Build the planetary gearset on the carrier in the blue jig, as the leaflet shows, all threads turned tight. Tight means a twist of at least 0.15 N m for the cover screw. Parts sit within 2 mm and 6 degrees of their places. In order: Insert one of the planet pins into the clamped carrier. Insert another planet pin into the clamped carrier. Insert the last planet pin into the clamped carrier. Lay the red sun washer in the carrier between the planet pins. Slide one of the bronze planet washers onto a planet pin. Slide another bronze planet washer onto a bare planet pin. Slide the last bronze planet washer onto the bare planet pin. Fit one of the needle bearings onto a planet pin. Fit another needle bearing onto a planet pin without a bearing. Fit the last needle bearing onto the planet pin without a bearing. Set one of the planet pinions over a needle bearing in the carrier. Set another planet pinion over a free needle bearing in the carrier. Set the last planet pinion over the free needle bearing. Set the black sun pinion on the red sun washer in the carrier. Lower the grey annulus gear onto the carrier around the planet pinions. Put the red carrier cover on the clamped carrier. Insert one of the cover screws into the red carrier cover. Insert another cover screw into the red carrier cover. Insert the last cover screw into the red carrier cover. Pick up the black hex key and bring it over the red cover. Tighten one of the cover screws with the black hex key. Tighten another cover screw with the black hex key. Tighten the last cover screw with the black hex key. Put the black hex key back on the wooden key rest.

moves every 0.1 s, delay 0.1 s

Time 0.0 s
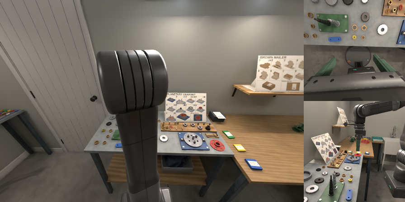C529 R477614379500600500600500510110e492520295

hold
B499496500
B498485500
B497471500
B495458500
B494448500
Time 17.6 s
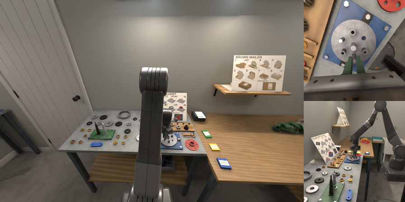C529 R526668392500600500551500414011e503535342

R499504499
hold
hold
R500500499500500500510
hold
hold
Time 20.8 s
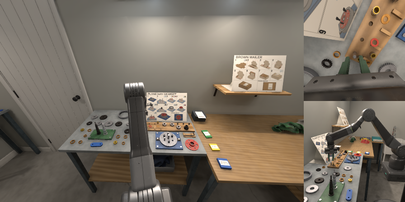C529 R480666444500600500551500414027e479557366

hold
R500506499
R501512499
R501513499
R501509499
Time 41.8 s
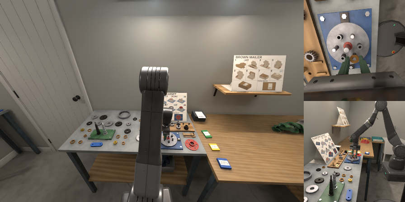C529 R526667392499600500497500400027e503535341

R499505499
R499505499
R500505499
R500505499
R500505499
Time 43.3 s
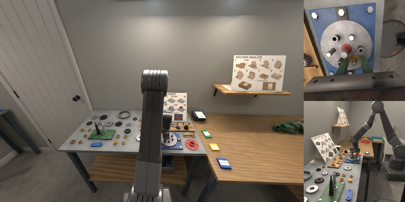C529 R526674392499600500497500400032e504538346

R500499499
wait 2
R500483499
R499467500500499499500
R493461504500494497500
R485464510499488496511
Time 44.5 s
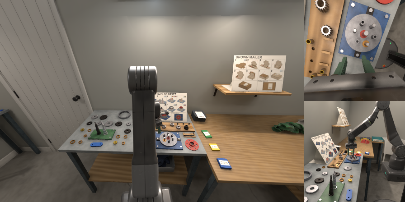C529 R512658403515599499537494407043e493533339

R469503521495475490500
R469502522494476491500
R469502522493476491500
R469502522492476491500
R470502522492476491500
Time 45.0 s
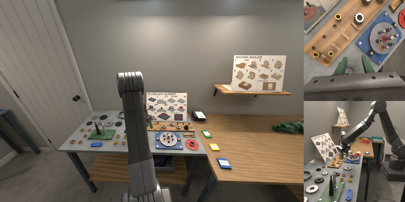C529 R495660415534594499573474436043e479540348

R470502522491476491500
R470503520490477491500
R475505517491481492500
R482507513493487494500
R491507506496493497500
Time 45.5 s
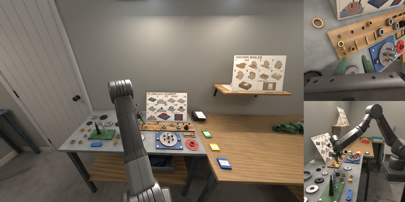C529 R480662426549587500585453476043e466551356

R498505501
hold
R501501499
hold
hold
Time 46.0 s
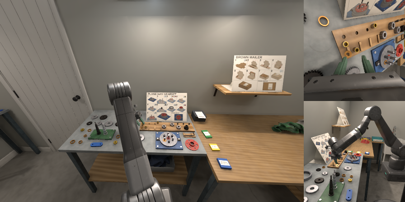C529 R478664427550587500585451480043e463555359

hold
hold
hold
R502499500
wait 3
R501514498
R500527498
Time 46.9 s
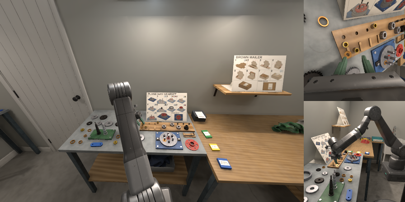C529 R478665428550587500585451480043e463556360

R500528499
R501520499500500500500
R501510499
hold
hold
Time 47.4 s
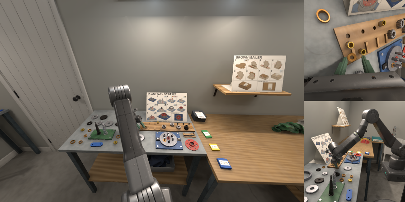C529 R478674428550587500585451480041e462560363

R502491498
R502475498
R501465499
R500468499
R500483499
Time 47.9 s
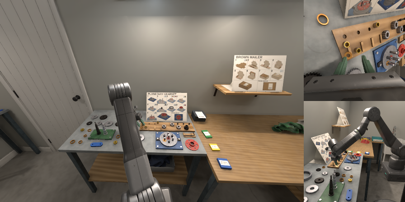C529 R478666427550587500585451480043e463555359

R501497499
R501502499
hold
hold
R500500500497493502500
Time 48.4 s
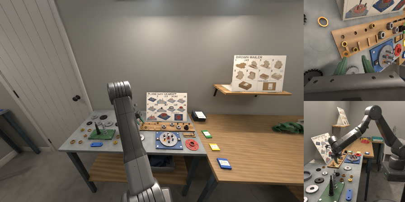C529 R478662427550586500585451480043e464553358

R500500500494485505493
R501499500492480506500
R501499500492477507500
R500500500492476507500
R501500500493476507500
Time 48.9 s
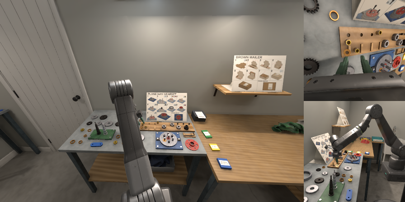C529 R478662428541591504590459515036e467550356

R501500500493475506500
R501499500494475506500
R500499500495475506500
R500500500496475505500
R500500500496474505500
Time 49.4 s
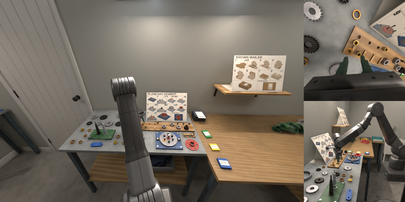C529 R478662428528596508578472556036e471547354

R500500499497475505500
R500502499498479504500
R500504500499484503500
R500505500500491502500
R501504499
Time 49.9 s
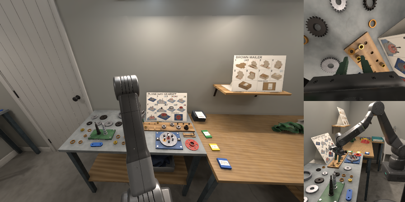C529 R478664429516598513550481584036e474545352

R500502499500500500500
R500501499
hold
hold
hold
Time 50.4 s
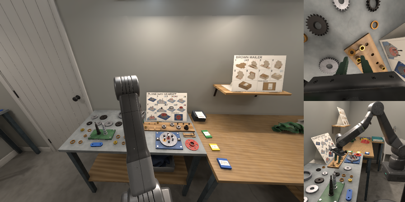C529 R478665429515598513548481585036e474546353

R501504498498500497504
R502510498497501494500
R502517499497501494500
R502520498498501495500
R501517498
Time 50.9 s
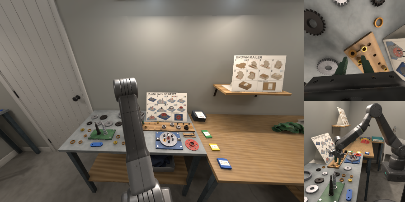C529 R478672428524597509548481586040e471551358

R500512498
hold
R501501499
hold
hold
R500500499500500500478
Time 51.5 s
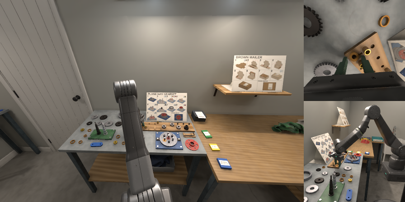C529 R478676428524597509548480586040e470552359

hold
hold
hold
hold
hold
R501483499
